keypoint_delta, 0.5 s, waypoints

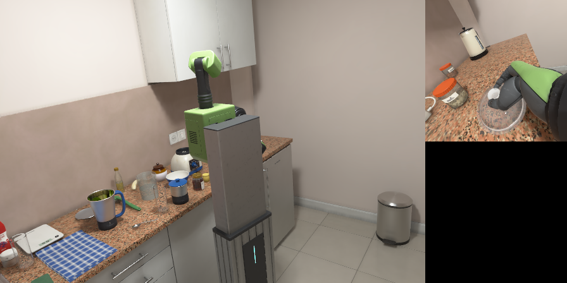R 69 772 2128, -61 58 55, 67 0 74, 17, tips 15 23 125, 16 66 126, 7 44 67, -10 40 58. Base. Camera 1703, -3 29 96, 99 11 0

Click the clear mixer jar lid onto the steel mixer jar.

R461421471500494505478493487t502521494i502479493m500501496r499502498
